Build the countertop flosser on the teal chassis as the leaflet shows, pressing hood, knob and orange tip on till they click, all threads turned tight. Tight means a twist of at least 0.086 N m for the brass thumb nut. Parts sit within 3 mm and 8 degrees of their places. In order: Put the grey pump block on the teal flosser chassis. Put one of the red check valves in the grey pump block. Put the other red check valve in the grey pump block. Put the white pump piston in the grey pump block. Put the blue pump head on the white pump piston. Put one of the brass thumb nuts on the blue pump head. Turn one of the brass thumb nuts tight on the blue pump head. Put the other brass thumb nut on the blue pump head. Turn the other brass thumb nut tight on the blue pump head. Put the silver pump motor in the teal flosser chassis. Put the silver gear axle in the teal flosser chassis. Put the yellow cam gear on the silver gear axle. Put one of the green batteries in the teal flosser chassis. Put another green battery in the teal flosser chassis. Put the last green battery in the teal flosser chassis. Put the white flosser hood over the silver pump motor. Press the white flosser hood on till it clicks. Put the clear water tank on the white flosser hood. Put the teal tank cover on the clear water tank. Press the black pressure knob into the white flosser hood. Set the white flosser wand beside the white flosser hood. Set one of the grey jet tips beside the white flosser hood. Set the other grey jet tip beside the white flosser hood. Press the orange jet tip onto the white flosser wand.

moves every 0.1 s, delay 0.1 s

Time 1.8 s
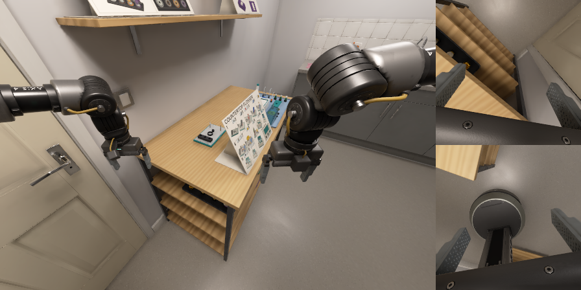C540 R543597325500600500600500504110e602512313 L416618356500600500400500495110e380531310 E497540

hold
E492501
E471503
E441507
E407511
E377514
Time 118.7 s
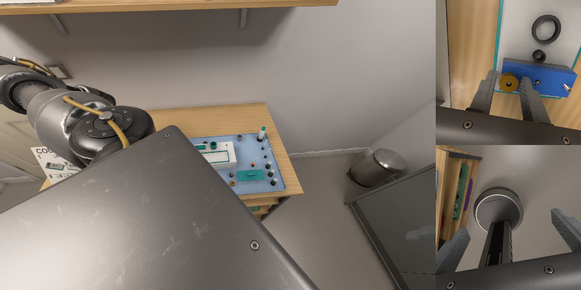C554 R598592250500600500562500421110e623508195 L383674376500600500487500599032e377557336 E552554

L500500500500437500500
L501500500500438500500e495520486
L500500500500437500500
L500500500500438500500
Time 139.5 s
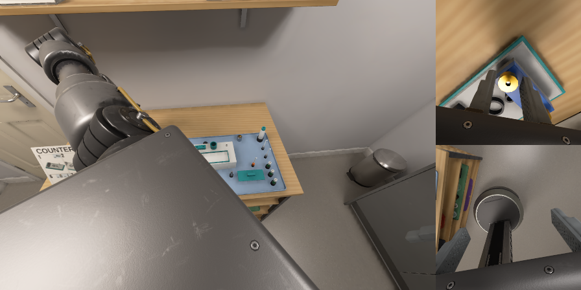C554 R598592250500600500562500421110e623508195 L381674396500600500576500435033e396553359 E552554

L500499500500438500500
L499499499500437501500
L500500500500437501500
L500500500500437500500
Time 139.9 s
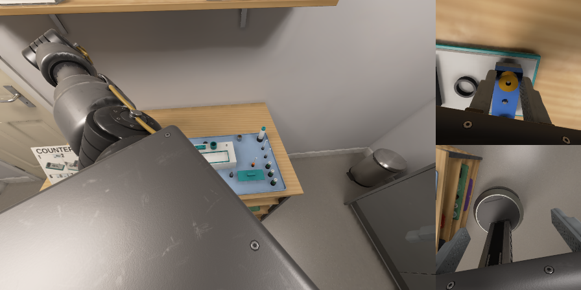C554 R599592250500600500562500421110e623508195 L381674396500600500599500510033e395553358 E552554

Re500500500 L500500500500438500500e495503495
L500500500500438500500
L501500500500437500500
L500499499500438500500
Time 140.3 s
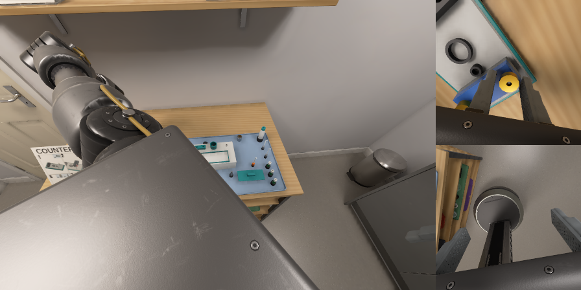C554 R598592250500600500562500421110e623508195 L381674396500600500560500580033e393554357 E552554

L500499499500438500500e499498500
L500499500500438500500
L500500500500438500500
L500500500500437500500e499500500
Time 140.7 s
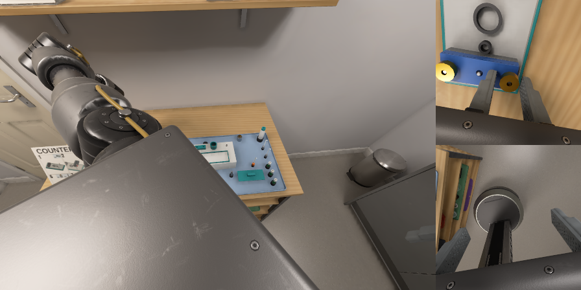C554 R599592250500600500562500421110e623508195 L381674396500600500483500599033e393555356 E552554

L500500500500437500500
L500500500500437500500e501499502
L500500500500438500500
L500500500500438500500
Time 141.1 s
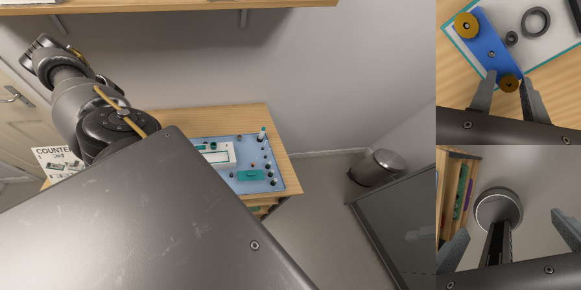C554 R598592250500600500562500421110e623508195 L381674396500600500416500555033e393555356 E552554

L500499500500438500500
L500499500500437500500
L500499499500437500500
L500500499500437500500
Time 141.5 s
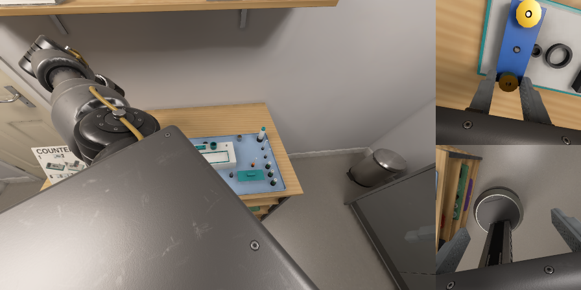C554 R598592250500600500562500421110e623508195 L381674396500600500403500477033e392556355 E552554

L500500500500450500500
L500500500500472500500
hold
hold
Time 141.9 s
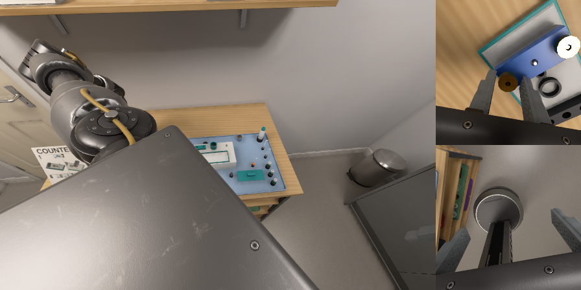C554 R598592250500600500562500421110e623508195 L381674396500600500437500423033e391557354 E552554

L501500500500500500486
hold
hold
hold
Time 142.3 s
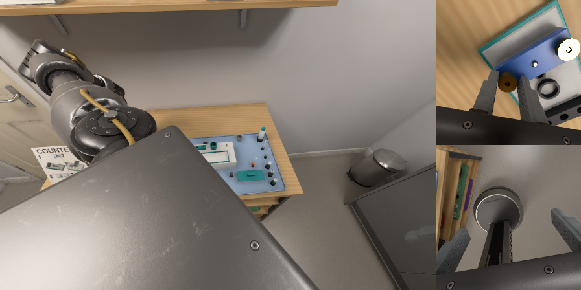C554 R598592250500600500562500421110e623508195 L381674396500600500438500422024e391557354 E552554

L500500500500500500491
hold
L500500500500512500500
L499500500500534500500
L499500500500553500500
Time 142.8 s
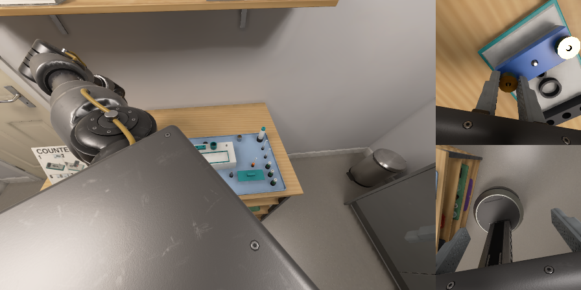C554 R598592250500600500562500421110e623508195 L381674396500600500431500428024e391557354 E552554

L500500500500561500500
L500500500500563500500
L500500500500562500500
L500500500500562500500
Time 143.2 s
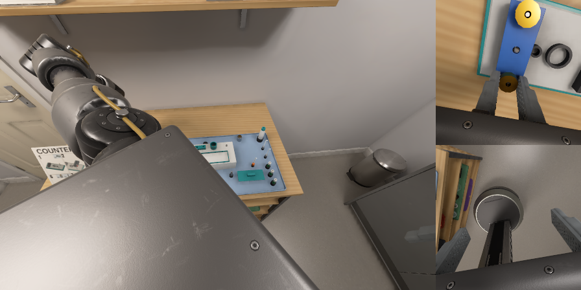C554 R598592250500600500562500421110e623508195 L381674396500600500400500497024e393555356 E552554

L500500500500563500500
L500500500500563500500
L500500500500563500500
L500500500500562500500
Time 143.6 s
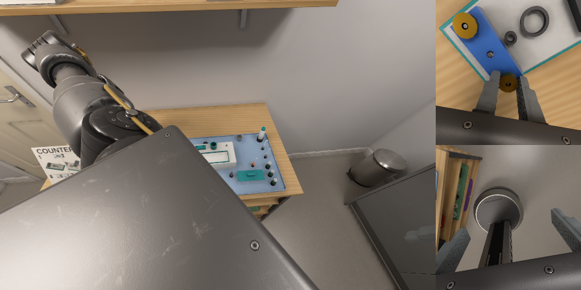C554 R598592250500600500562500421110e623508195 L381674396500600500430500571024e394554358 E552554

L501500499500562500500
L501500499500562500500
L501500499500563500500
L501500499500563500500
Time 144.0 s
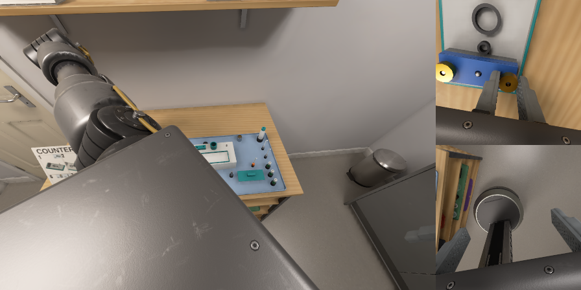C554 R599592250500600500562500421110e623508195 L381674396500600500503500600024e396553359 E552554

L501500499500563500500
L501500499500562500500
L501500499500562500500
L501500499500562500500
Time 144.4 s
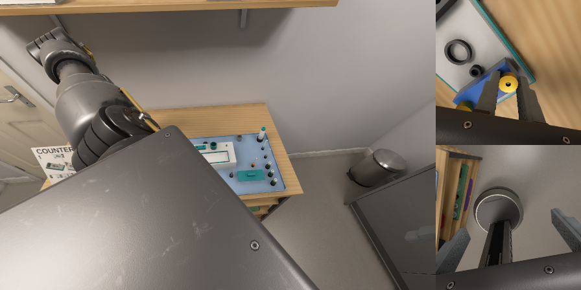C554 R599592250500600500562500421110e623508195 L381674396500600500576500566024e397553360 E552554

L501500498500562500500e499500500
L500500498500562500500
L500500498500563500500
L500500498500563500500
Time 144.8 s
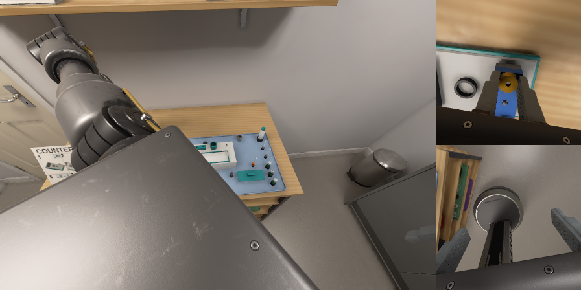C554 R598592250500600500562500421110e623508195 L381674396500600500600500490024e397552360 E552554

L500500498500563500500
L500500499500562500500
L500500499500562501500
L500500499500563501500
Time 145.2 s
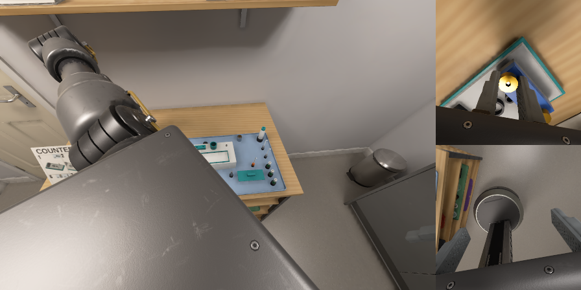C554 R598592250500600500562500421110e623508195 L381674396500600500561500421024e398552361 E552554

L499500499500563501500
L499500499500550500500
L499499499500528500500
hold
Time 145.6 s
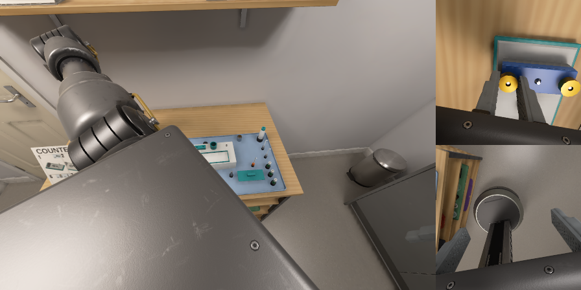C554 R598592250500600500562500421110e623508195 L381674396500600500493500400024e399552362 E552554

hold
hold
L499499499500500500510
L499499499500500500509
hold
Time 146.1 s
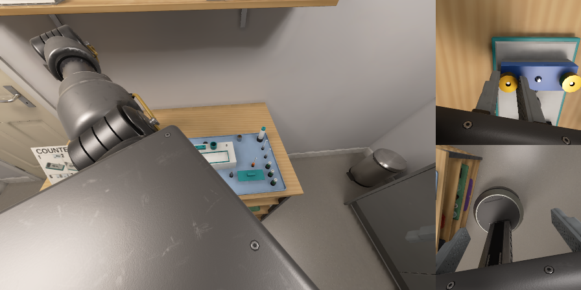C554 R598592250500600500562500421110e623508195 L381674396500600500489500401023e399552362 E552554

hold
L501500500500496500500
L501500501500478500500
L501500501500456500500
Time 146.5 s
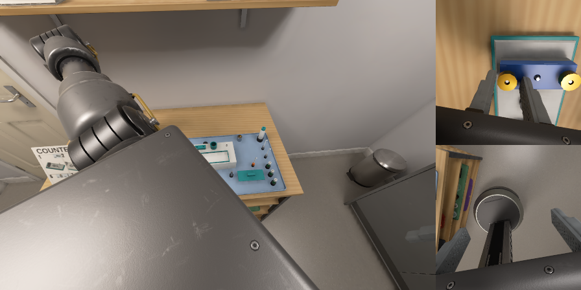C554 R599592250500600500562500421110e623508195 L381674396500600500490500401032e399551362 E552554

L500500500500442500500
L500500499500439500500
L500500499500439500500e495502497
L500500500500438500500
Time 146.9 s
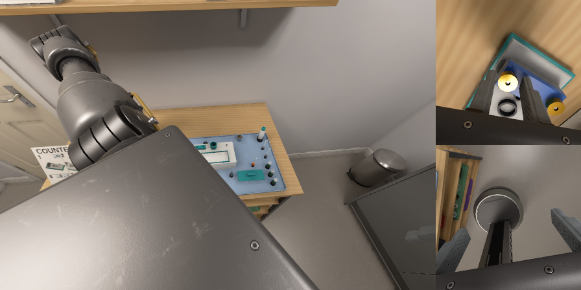C554 R598592250500600500562500421110e623508195 L381674396500600500552500414032e399552362 E552554

L500500500500437500500
L499500500500439500500
L500500500500439500500
L500499500500438500500
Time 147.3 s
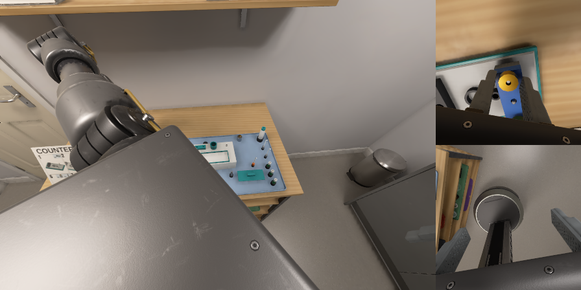C554 R598592250500600500562500421110e623508195 L381674396500600500598500478032e398552360 E552554

L500499500500438500500
L500500500500439500500
L500500499500438500500
L500500499500438500500
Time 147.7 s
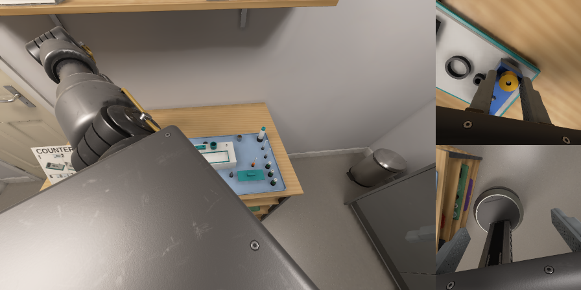C554 R598592250500600500562500421110e623508195 L381674396500600500584500555032e397552360 E552554

L500500500500438500500e495502497
L500500500500438500500
L501500500500439500500
L500499499500439500500
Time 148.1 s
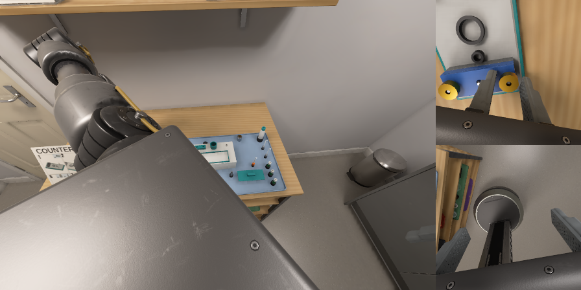C554 R598592250500600500562500421110e623508195 L381674396500600500518500598032e396553359 E552554

L500500500500439500500
L500500500500438500500
L500500500500438500500
L500499500500438499500
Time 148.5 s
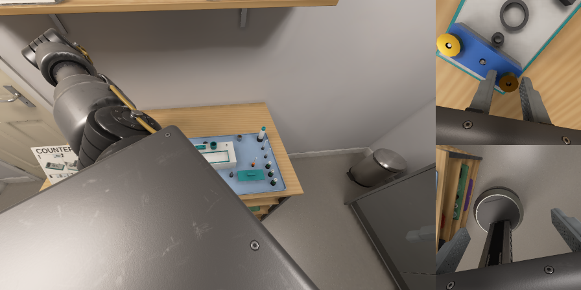C554 R598592250500600500562500421110e623508195 L381674396500600500442500581032e395553358 E552554

Re500500501 L500499500500438499500e495504495
L500500500500438500500
L500500500500439500500
L500500499500438500500
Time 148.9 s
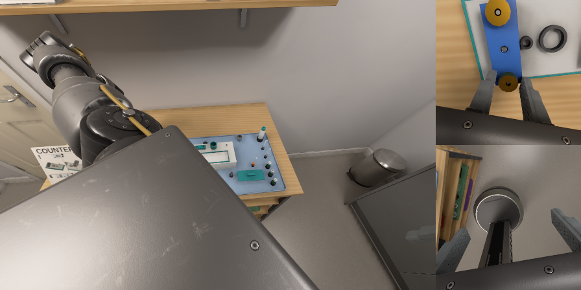C554 R599592250500600500562500421110e623508195 L381674396500600500401500514032e393554357 E552554

L500500500500439500500
L500500500500442500500
L500500500500460500500
hold
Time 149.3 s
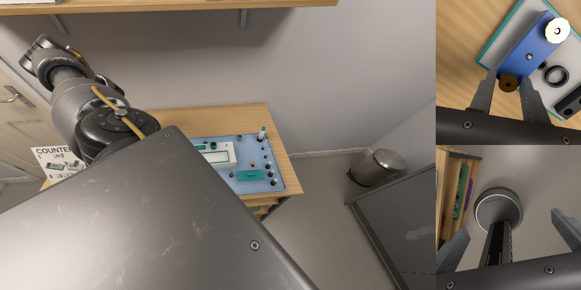C554 R598592250500600500562500421110e623508195 L381674396500600500421500439032e392556355 E552554

hold
L500499500500500500486
L500499500
hold
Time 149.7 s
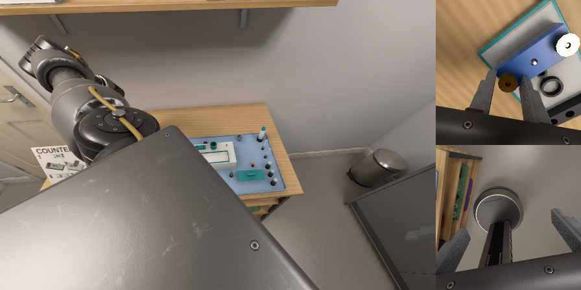C554 R598592250500600500562500421110e623508195 L381674396500600500431500427032e392556355 E552554

hold
hold
hold
L500500499500504500500
L500500499500523500490
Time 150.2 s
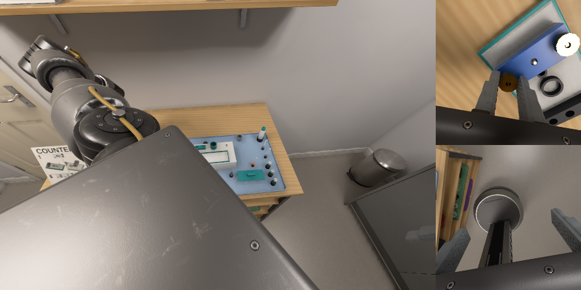C554 R598592250500600500562500421110e623508195 L381674396500600500431500427024e392556355 E552554

L500500499500544500500
L500500499500558500500
L500500500500560500500e503499503
L500500500500561500500
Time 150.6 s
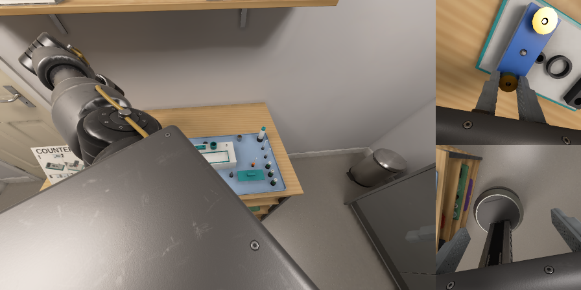C554 R598592250500600500562500421110e623508195 L381674396500600500403500475024e393555356 E552554

L500500500500561500500
L500500500500562500500
L500500500500562500500
L500500500500562500500
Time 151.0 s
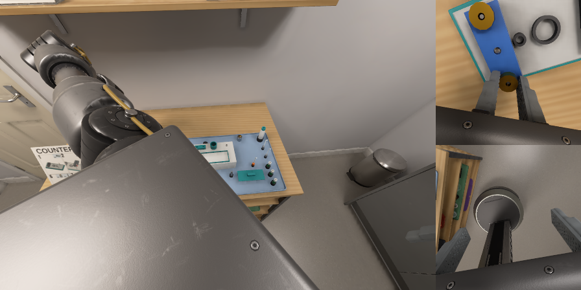C554 R598592250500600500562500421110e623508195 L381674396500600500415500552024e394554357 E552554

L500500499500562500500
L500500499500561500500
L500500499500561500500
L500500499500562500500
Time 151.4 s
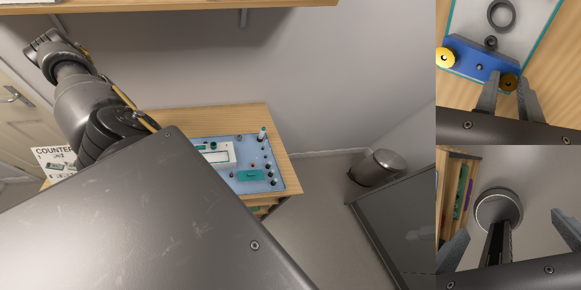C554 R598592250500600500562500421110e623508195 L381674396500600500479500598024e396553359 E552554

L501500499500561500500
L501500499500561500500
L501500499500561500500
L501500499500562500500
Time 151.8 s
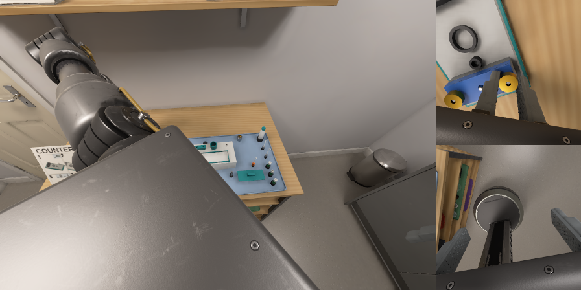C554 R599592250500600500562500421110e623508195 L381674396500600500555500584024e397552360 E552554

L500500499500562500500e499500500
L500500499500562500500
L500500499500562500500
L500500499500562500500
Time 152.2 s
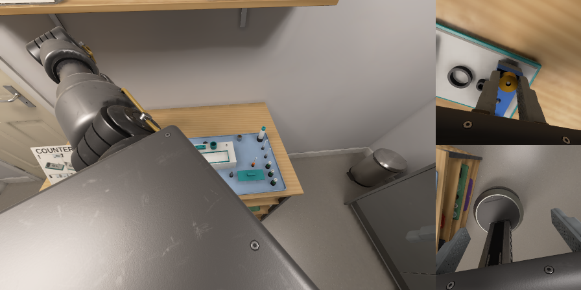C554 R598592250500600500562500421110e623508195 L381674396500600500598500518024e397552360 E552554

L500500499500562500500
L500500499500562500500
L500500499500562500500
L500500499500561500500
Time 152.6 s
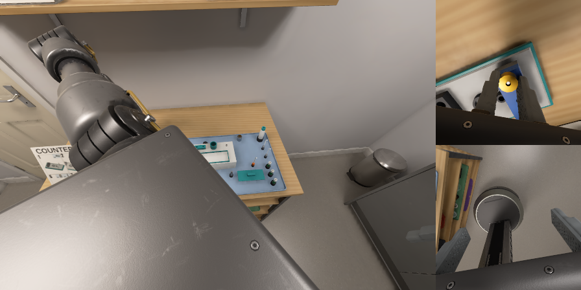C554 R598592250500600500562500421110e623508195 L381674396500600500581500441024e398552361 E552554

L500500499500561500500
L500500499500562500500
L500500499500558500500
L500500499500539500500
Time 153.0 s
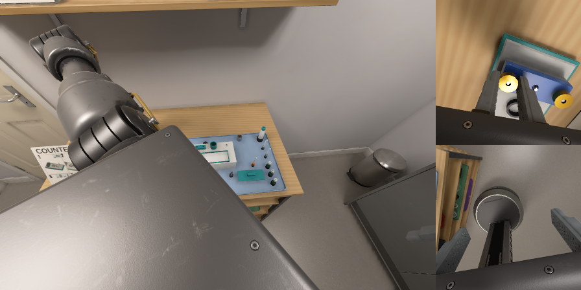C554 R598592250500600500562500421110e623508195 L381674396500600500514500401024e399552362 E552554

L500500499500519500500
hold
hold
hold
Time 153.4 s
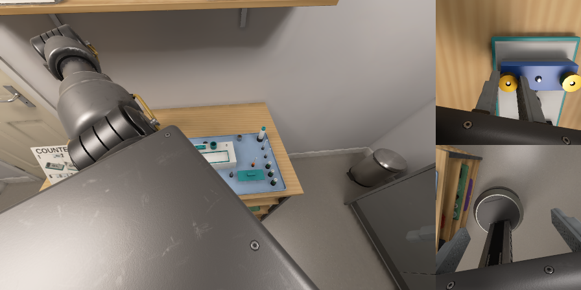C554 R598592250500600500562500421110e623508195 L381674396500600500488500401024e399551362 E552554

L500500499500499500510
L500500499500499500508
hold
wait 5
L500499501500487500500
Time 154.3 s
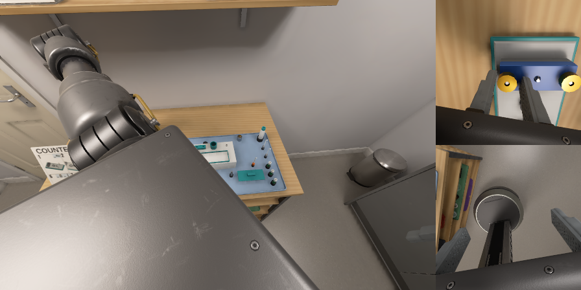C554 R598592250500600500562500421110e623508195 L381674396500600500488500401032e399552362 E552554

L500499501500466500500
L499500500500447500500
L500500500500439500500e495502497
L500500499500438500500
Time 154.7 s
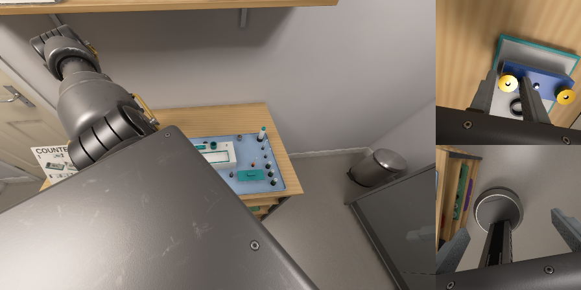C554 R598592250500600500562500421110e623508195 L381674396500600500525500403032e399552362 E552554

L501499500500438500500
L499500499500437500500
L500500500500438500500
L500500500500437500500
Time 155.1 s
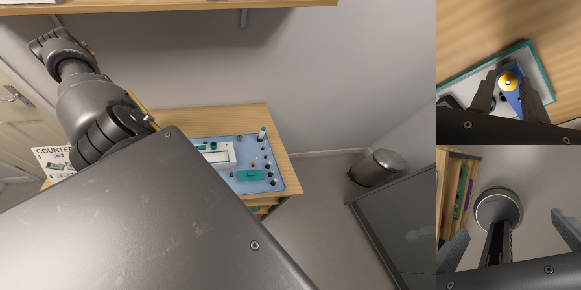C554 R599592250500600500562500421110e623508195 L381674396500600500587500451032e398552361 E552554

L500500500500437500500
L500500500500438501500
L500500500500438501500
L500499500500437500500
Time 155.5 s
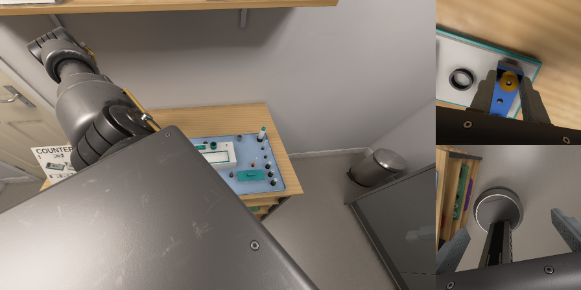C554 R598592250500600500562500421110e623508195 L381674396500600500595500530032e397553360 E552554

L500499499500437500500
Re500500500 L500500500500437500500e495502496
L500500500500438500500
L500500500500437500500
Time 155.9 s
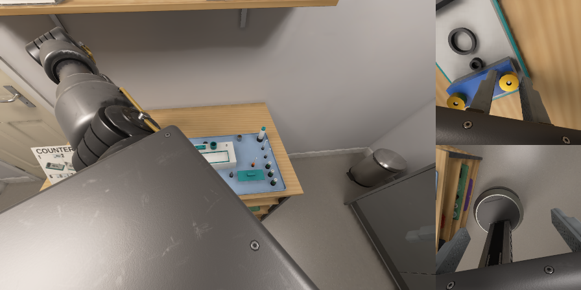C554 R598592250500600500562500421110e623508195 L381674396500600500543500590032e396553360 E552554

L500500499500437500500
L500500500500438500500
L500500500500437500500
L500499500500438500500
